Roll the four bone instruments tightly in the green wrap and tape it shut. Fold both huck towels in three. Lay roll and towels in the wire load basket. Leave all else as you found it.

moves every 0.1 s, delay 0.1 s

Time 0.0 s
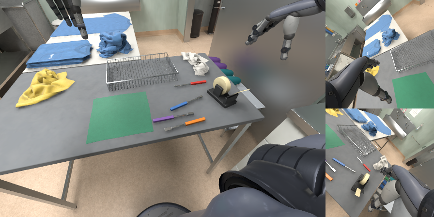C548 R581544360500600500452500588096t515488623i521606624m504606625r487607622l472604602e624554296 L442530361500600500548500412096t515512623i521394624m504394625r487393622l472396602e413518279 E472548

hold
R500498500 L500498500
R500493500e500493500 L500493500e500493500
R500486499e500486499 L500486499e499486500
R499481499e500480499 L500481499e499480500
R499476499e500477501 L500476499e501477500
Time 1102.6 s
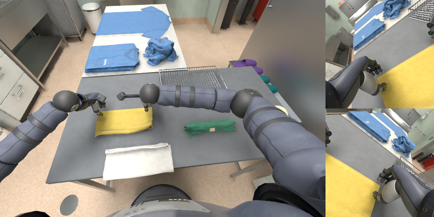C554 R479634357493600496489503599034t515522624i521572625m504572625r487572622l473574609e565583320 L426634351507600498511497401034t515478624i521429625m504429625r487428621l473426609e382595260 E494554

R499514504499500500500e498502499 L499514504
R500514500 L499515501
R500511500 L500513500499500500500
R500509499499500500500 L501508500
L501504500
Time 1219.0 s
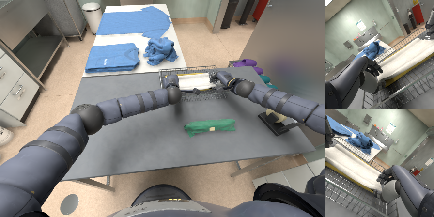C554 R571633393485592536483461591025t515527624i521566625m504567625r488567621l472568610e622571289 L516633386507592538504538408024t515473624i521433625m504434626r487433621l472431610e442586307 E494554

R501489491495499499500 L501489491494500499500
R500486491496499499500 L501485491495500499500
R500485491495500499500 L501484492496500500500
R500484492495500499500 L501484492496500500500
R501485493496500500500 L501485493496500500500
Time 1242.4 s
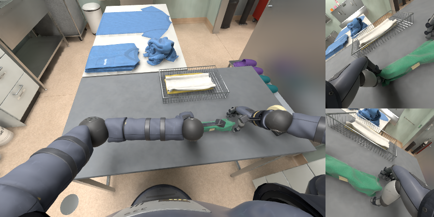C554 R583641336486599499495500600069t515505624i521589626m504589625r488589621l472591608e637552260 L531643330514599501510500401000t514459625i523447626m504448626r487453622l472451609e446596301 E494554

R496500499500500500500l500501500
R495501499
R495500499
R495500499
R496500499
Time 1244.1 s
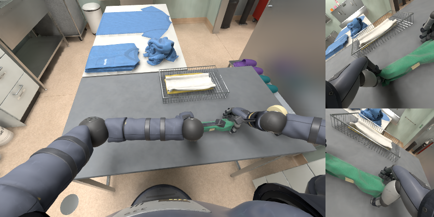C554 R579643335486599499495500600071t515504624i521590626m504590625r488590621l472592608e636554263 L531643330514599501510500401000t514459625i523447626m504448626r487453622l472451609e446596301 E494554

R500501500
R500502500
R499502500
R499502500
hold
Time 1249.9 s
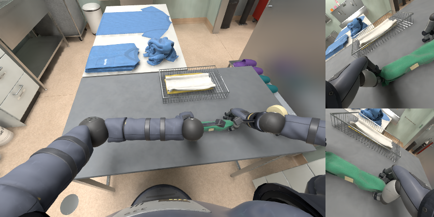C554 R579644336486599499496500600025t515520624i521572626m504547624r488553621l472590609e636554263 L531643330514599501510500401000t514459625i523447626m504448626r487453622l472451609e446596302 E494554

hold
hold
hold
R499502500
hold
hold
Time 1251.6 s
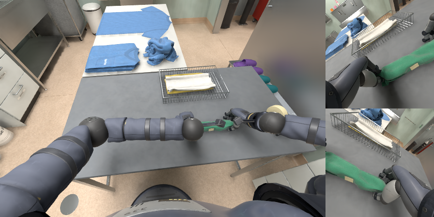C554 R579644336486599499496500600025t515520624i521572626m504547624r488553621l472590609e636554263 L531643330514599501510500401000t514459625i523447626m504448626r487453622l472451609e446596301 E494554

R500502500
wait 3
R500501500
hold
hold
R499502500
hold
R500501500
hold
hold
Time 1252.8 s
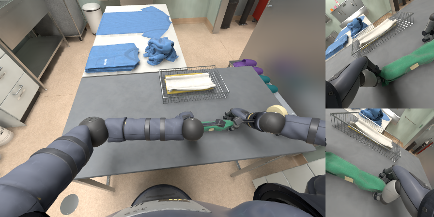C554 R579644336486599499495500600025t515520624i521573626m504547624r488553621l472590609e636554263 L531643330514599501510500401000t514459625i523447626m504448626r487453622l472451609e446596301 E494554

hold
hold
R499502500
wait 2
Rt501515498i500487498
Rt502524494i500483496m500497499l500499500
Rt503531491i500479495m500496498
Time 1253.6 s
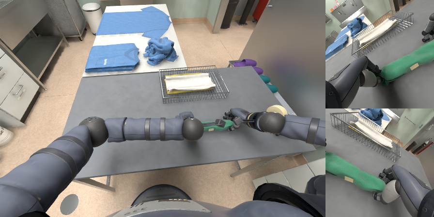C554 R579644336486599499496500600024t515520624i521572626m504547624r488553621l472590609e636554263 L531643330514599501510500401000t514459625i523447626m504448626r487453622l472451609e446596301 E494554

Rr499499500l500499500
Ri499478494m500497498l500498501
Rt503529491i499477494
Rr500499500
R500502500500500500500i499476494m500498500l501501500
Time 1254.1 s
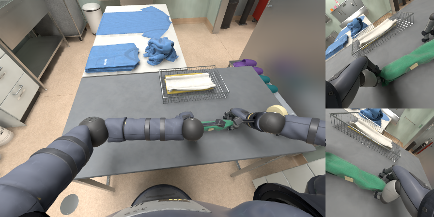C554 R579644336486599500496500600019t515524624i522573626m504543621r487552621l471588610e636554263 L531643330514599501510500401000t514459625i523447626m504448626r487453622l472451609e446596302 E494554

Rt503530490r500499500
Ri498475493r500499500
Rt503530490i498474493m501498500r500498500
hold
Ri499473493
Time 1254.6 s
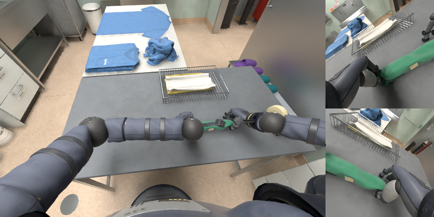C554 R579644336486599500496499600018t514525624i521574627m505541622r487550621l472588610e636554263 L531643330514599501510500401000t514459625i523447626m504448626r487453622l472451609e446596301 E494554

Rm500498499
hold
Rt504530490
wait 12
R500501500 L501499501500501500500
R500499500499499500500 L501498501
R500496500 L501496501e500495503
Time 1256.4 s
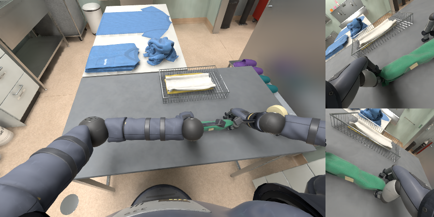C554 R579643336486599499496500600017t514526624i521574627m505541622r487549621l472588610e636554263 L531642330514599501509500400000t514459625i523447626m504448626r487453622l472451609e446595302 E494554

R500495500 L500494500
R499494500 L500493500
R499495500t503524492i500476494m500499499r500499500 L500493500
R500497500t502515496i500483496m500498499 L501494501
R500497501t500506499i500490498m499499500l501502499 L501494502
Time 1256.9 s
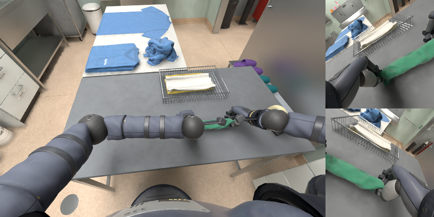C554 R579640336486599499495500600002t517536622i521562625m505544624r488548621l472588610e637553262 L531639331514599501509500400000t514459625i523447626m504448626r487453622l472451609e446594303 E494554

R499495501t498500500i500495499m499500500r500499500 L500493502
R499493501i500495499r500499500 L500493501
R499492501l500503499 L499493501
R499492501t499503499i500496499 L499493501
R499492501t499504499 L499494501
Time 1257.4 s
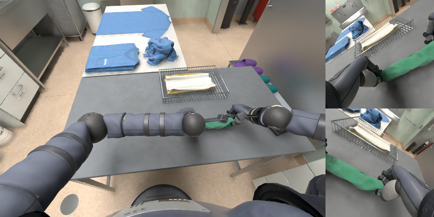C554 R579637336486599499495500600003t516534623i521559625m504545624r488547621l472587610e637552261 L531636331514599501509500400000t514459625i523447626m504448626r487453622l472451609e446592303 E494554

R500492502t500506499i500496499 L500494501
R500493502t500507498i500495498 L500494501
R500494501t500508498m501498499 L500495501
R499495500t500509497i499493498 L500496501
R499496500t500510497i499493498 L500496500
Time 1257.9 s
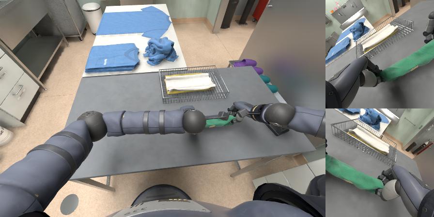C554 R579633337486599499495500600001t517536623i521558625m504545625r488547621l472588610e637551260 L531633332513599501509500400000t514459625i523447626m504448626r487453622l472451609e446591304 E494554

Rt499504499i499495499m500499499
Rt499501500i500497499m500499500
R500500500
hold
Rt499504499i500497499m500499499
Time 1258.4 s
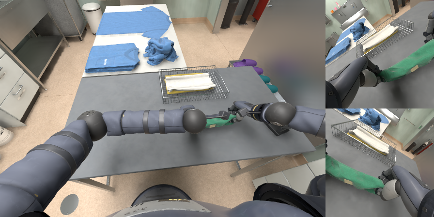C554 R579633337486599499495500600001t517535623i521558625m505545625r488547621l472588610e637551260 L531633332514599501509500400000t514459625i523447626m504448626r487453622l472451609e446591304 E494554

Rt499505499i500496499
Rt499506498
R500500499t499507498i499494498m500498499
Rt500508497
Rt500509497i499493498
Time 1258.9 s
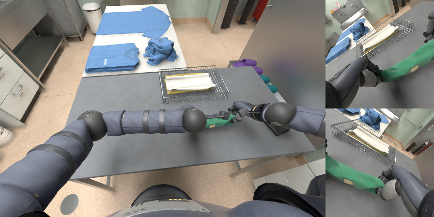C554 R579633337486599499495500600000t517536623i521557625m504545625r488547621l472588609e637551260 L531633332514599501509500400000t514459625i523447626m504448626r487453622l472451609e446591304 E494554

Rt500510496i500493497m500497498
Rt500511496i500492497
Rt500511496i500492497
Rt500512496i500491497
Rt500513495m501497498
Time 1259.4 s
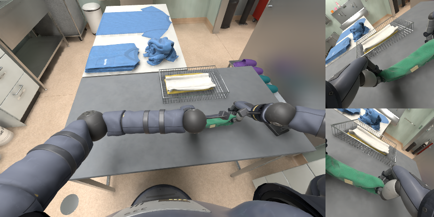C554 R579633337486599499495500600000t517539622i521557625m504544624r488547621l472588609e637551260 L531633332514599501509500400000t514459625i523447626m504448626r487453622l472451609e446591304 E494554

Rt500513495i499490496m501496498l500501500
Rt500514495i499489496
Rt500515494i499488496
Rt500516493i499487495m500495497
Rt500516493
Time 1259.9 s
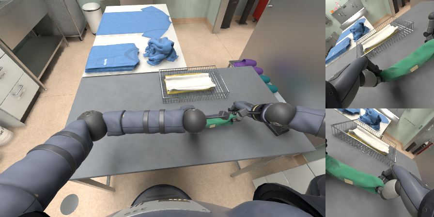C554 R579633337486599499495500600000t518541622i521558626m504544624r488547621l472589609e637551260 L531633332514599501509500400000t514459625i523447626m504448626r487453622l472451609e446591304 E494554

R499498500t500517492i499486494 L499499500
R498494502 L498496502
R498490505i500485494 L498491504500500499500
R498487508t500517492 L498487507
R497485510499500500500 L497485510e498488507
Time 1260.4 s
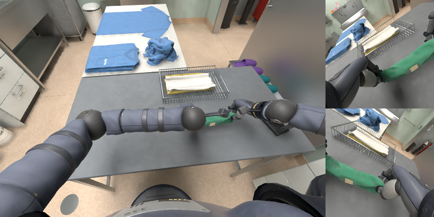C554 R578630339486599499495500600000t519542621i522558626m504542623r488547621l472589609e637551260 L530629334514599501509500400000t514459625i523447626m504448626r487453622l472451609e445590305 E494554

R497484511 L497485512499500500500e497482510
R497486512499500500500m501497498 L497487512e497479511
R497488514499500500500 L497488513499500500500e497483509
R497490514498500500500 L497489514498500500500e498489505
R496491515498500500500 L497491516e498493503
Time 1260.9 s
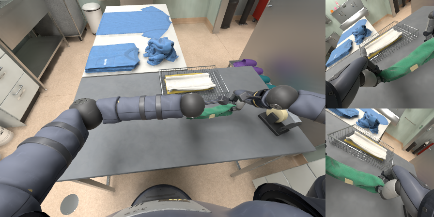C554 R577623346486599496495503600000t519542621i522558626m505543623r488547621l472589609e636552265 L529623341514599499509497400000t514459625i523447626m504448626r487453622l472451609e443581309 E494554

R496493516498500500500 L497493516498500499500e498494503
R495494517498500500500 L496494517498500499500e498494503
R496494518498500500500 L496493518498500500500
R496494518498500500500 L496494517498500500500
R496494517498500500500 L496494517
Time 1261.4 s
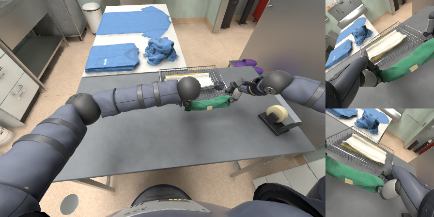C554 R575619355486599492496507600000t519542621i522558626m505543623r488547621l472589609e633555273 L527619350515599495509493401000t514459625i523447626m504448626r487453622l472451609e443578311 E494554

R496494517 L496494517498500499500
R496494518499500500500 L496494518
R495495518498500500500 L496495518498500500500
R495496518498500500500 L496496518498500500500
R496498517498500500500 L496498517498500500500e501488504
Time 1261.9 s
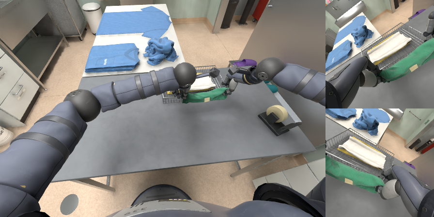C554 R573617365486598489496511599000t519542621i522558626m505543623r488547621l472589609e629558282 L525617359515598491509489401000t514459625i523447626m504448626r487453622l472451609e443575312 E494554

R497499517498500500500 L496499517498500500500e500481506
R496499518498500500500 L496499518498500499500e501481506
R496500518498500499500 L496500518498500499500e502482505
R496500518498500500500 L496500518498500500500e504483504
R496500518498500500500 L496500519498500500500e505485503
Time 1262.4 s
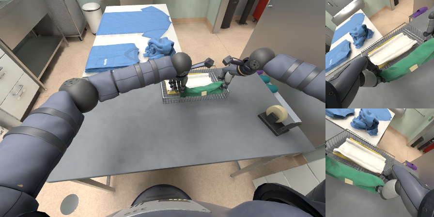C554 R571617375486598484496515599000t519542621i522558626m505543623r488547621l472589609e624560291 L523617369515598487509485402000t514459625i523447626m504448626r487453622l472451609e445566315 E494554

R496500518498500500500 L496500519498500499500e506491502
R496501518497500500500e486499519 L496500518498500499500
R496501518 L496502517498500500500
R496503515498500499500 L496503515498500500500
R497506512 L498506512498500500500
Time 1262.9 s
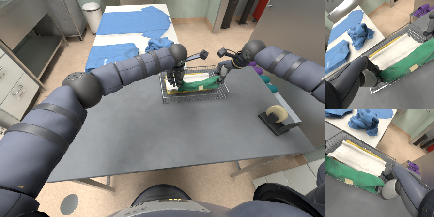C554 R569618384487597480496520598000t519542621i522558626m505543623r488547621l472589609e617561300 L521618379516597482509481402000t514459625i523447626m504448626r487453622l472451609e449563315 E494554

R498509509499500500500 L498509510e511498501
R499512506499500500500 L499512507499500500500e508497500
R499514504499500500500 L499513504e505500499
R499515502 L499514502
R499514501 L500514501
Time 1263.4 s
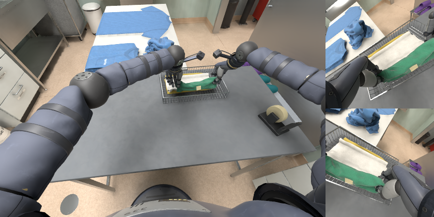C554 R568625387487597478496522597000t519542621i522558626m505543623r488547621l472589609e613563303 L520625382516597480509479403000t514459625i523447626m504448626r487453622l472451609e453564314 E494554

R500511500499500500500 L500512500499500500500
R500507500 L500508500
R500504500 L500504500
hold
L500499499
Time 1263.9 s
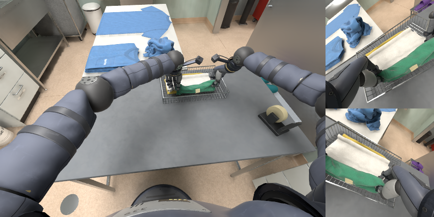C554 R568629388487596477496523597000t519542621i522558626m505543623r488547621l472589609e612565304 L520629382516597479509478403000t514459625i523447626m504448626r487453622l472451609e455566314 E494554

R499499499
hold
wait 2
R500500499 L500500500
R500502499 L500502499
R500503499 L500504499499500499500
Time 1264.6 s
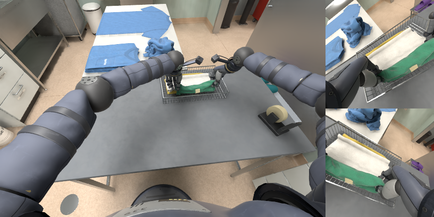C554 R568629388487596477496523597000t519542621i522558626m505543623r488547621l472589609e612565304 L520629382516597480509478403000t514459625i523447626m504448626r487453622l472451609e455566314 E494554

R500504499 L500505499
R500505499 L500505499
R500505499t499514494i498485494 L500505498
R500504499t498508497i498488496m500499500 L500505499
R500505499499500500500t497503499i499491497m499500500 L500505499499500500500
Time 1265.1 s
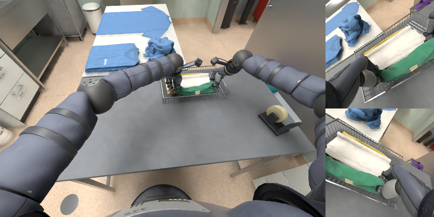C554 R568633387487596477496523597000t519543621i521558626m505542623r488547621l472589609e611566304 L520632382517596479509477403000t514459625i523447626m504448626r487453622l472451609e456568313 E494554

R500505499i499491497 L500505499
R500505499t497505498i499490496 L500505499
R500505499t498506498 L500505499
R499505499t498507497i499489496 L499505499
R500505499t498508497 L499505499
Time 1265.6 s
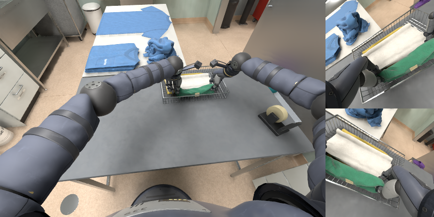C554 R568636387487596476496524597000t519542621i521558626m504542623r488547621l472589609e611568304 L521635381517596478509476403000t514459625i523447626m504448626r487453622l472451609e457569313 E494554

R500505499t499509496i500488496m500499500 L499505499
R500505499t499510495 L500505500
R500505500t499511495i500487495 L500505500
R500505500t499512495m501499499 L500505499
R499506499t499513495i499486494 L500506500
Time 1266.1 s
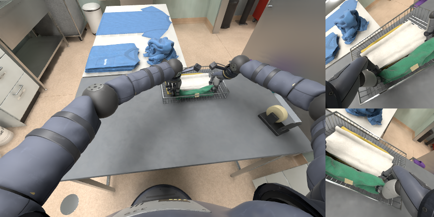C554 R569638387487596476496524597000t519543621i522558626m504542623r488547621l472589609e610569304 L520638381517596478509476403000t514459625i523447626m504448626r487453622l472451609e457571312 E494554

R499506499t499514494i498485494m501498499 L500506500
R500499500t499515493m500497498 L500500500
Rt499515493i498484493 L500497500
R500499500t499515493
hold
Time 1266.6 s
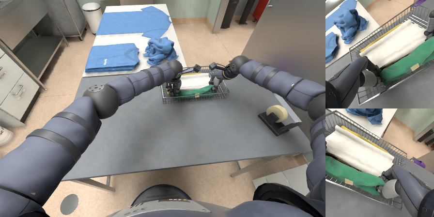C554 R568639387487596476496524597000t519544621i521558626m504541622r488547621l472589609e610569304 L520639381517596478509476403000t514459625i523447626m504448626r487453622l472451609e458571312 E494554

hold
hold
hold
hold
hold
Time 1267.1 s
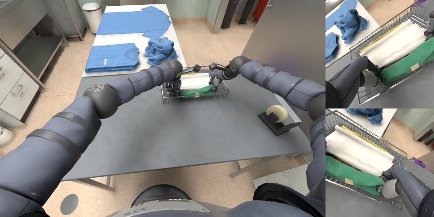C554 R568639387487596476496524597000t519545621i521558626m504541622r488547621l472589609e610569304 L520639381517596478509476403000t514459625i523447626m504448626r487453622l472451609e458571312 E494554

hold
hold
hold
hold
hold
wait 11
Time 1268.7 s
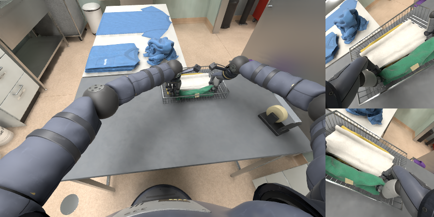C554 R568639387487596476496524597000t519545621i521558625m504541622r488547621l472589609e610569304 L520639381517596478509476403000t514459625i523447626m504448626r487453622l472451609e458571312 E494554

hold
hold
Rl501499500 L500500500
Rt499509496i500489495m500503500r499504501l500498501 Lt504476489i497514494m500506496r500496500l499497500
Rt497495501i500499498m500512502r499511501l499492501 Lt502495496i498498499m500496498r500490500l499490501
R499500500t496484504i500507500m499523504r500514501l499486501 Lt501512499i499488499m500486500r500479502l499483501
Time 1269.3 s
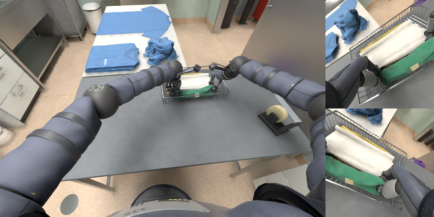C554 R568639387487596476496524597000t519545620i521559625m504544622r487551622l472586610e610569304 L520639381517596478509476403000t513458624i522446626m504446626r487450622l471447609e458571312 E494554

Rt496481504i500509500m500520503r499518501l501487500 L500500500t502516500i499485500m500488499r500485500l500486500
Rt497483503i500510501m500517501r501511499l501492499 Lt501518501i499486499m500488500r501492499l501493499
Rt499493501i500505500m500508500r501507499l501496499 Lt500509500i500494499m500495499r500496499l501494499
Rt500498500i500501500m500504500r501502499l500496499 Lt500502500i500500499m500498500r500497500
Ri500499500
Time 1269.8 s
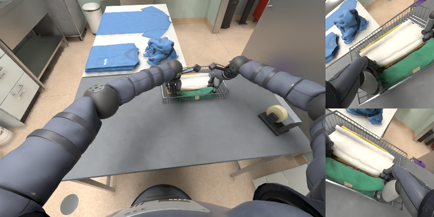C554 R568639387487596476496524597028t515525625i521569625m504567625r488568621l472572610e610569304 L520639382517596478509476403028t515475624i521431625m504432625r488434622l472432609e458571312 E494554

Rt500501500
Ri500499500 L500501500
hold
R500500501 L500501501
L500501501
hold
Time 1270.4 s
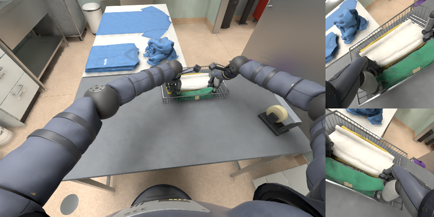C554 R568639387487596476496524597027t515526625i521568625m504568625r488568621l472570609e610569304 L520639382517596478509476403026t515474624i521433625m504432625r487432622l472430609e459572312 E494554

R500499501499500500500 L500501500
L500501501500500501500
hold
hold
hold
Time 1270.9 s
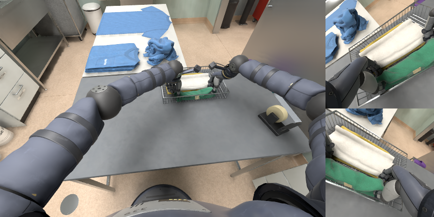C554 R568639387487596475496525597027t515526625i521568625m504568625r488568621l472570609e609569305 L521640382516596478509476403026t515474624i521433625m504432625r487432622l472430609e460572312 E494554

R499497500 L498497500
R499494500501500499500 L498493500
R500489500 L499488500499499499500
R501486500 L500485499
R500485499501499500500 L500484499501500500500
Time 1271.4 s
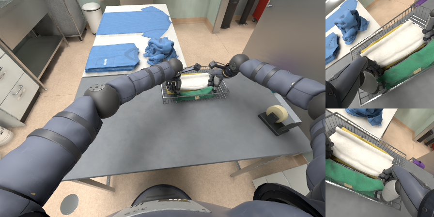C554 R568636387488596476496524597027t515526625i521568625m504568625r488568621l472570609e610568304 L520636382517596477510475404026t515474624i521433625m504432625r487432622l472430609e458570312 E494554

R499485499502499500500 L500484499502500501500
R500485498503500500500 L500485498503500500500
R500485497503500500500 L500485497503500500500
R500486497503500501500 L500484498503500501500
R500486498504500501500 L500484498504500500500
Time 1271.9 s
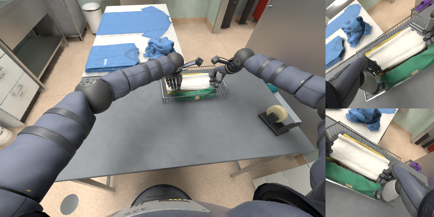C554 R568628387488597480495519598027t515526625i521568625m504568625r488568621l472570609e614565302 L520628381516597482510480403026t515474624i521433625m504432625r487432622l472430609e453566314 E494554

R500487498503500500500 L500486497504500500500
R500488498503500500500 L500488498
R500490498 L500490499502501500500e496492502
R500493499501500500500 L500493499
L500496499501500500500
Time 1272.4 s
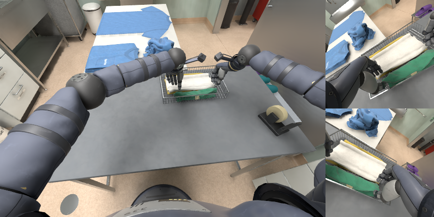C554 R568622386487598485495514599027t515526625i521568625m504568625r488568621l472570609e617563300 L520622381516598487510485402026t515474624i521433625m504432625r487432622l472430609e449563315 E494554

hold
R500500500
hold
R500498499t500496500i500504500m500504500r500504500l500505500 L499499499t500505500i500495500m500496500r500495500l501496500
R500493497502499500500t500487500i500512500m500512500r500512500l501513500 L496491495501500502500t500513500i500487500m500487500r500489500l501487500
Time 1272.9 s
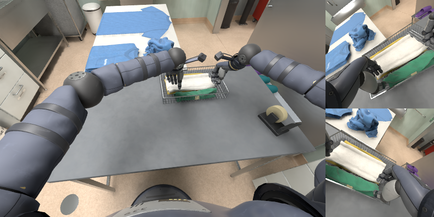C554 R568621386487598485495514599028t515526625i521568625m504569625r488569621l472570609e617563299 L520621380516598487510486401028t515475624i521432625m504432625r487431622l472429609e449563315 E494554

R501486494503498500500t500480500i500520500m500517500r500520500l500520500 L492481490503500503500t500521500i500479500m500480500r500482500l500483500
R501479490504497499500t500475500i500525500m500525500r500519501l500523497 L485474484505499503500t500525500i500476500m500480501r500476500l500481498
R499475486504496498500t500475499i500526499m500526500r500525500l500521493 L478472478506499503500t500525499i500474499m500476500r500472500l500482495
R498477482505496498500t500481498i500518498m500521500r500519500l501511495 L471478474505500503500t500518499m500480500l501487495
R498482479505498498500r500513499l500507496 L467486471503500503500t500510498r500489499l500489495e459489496
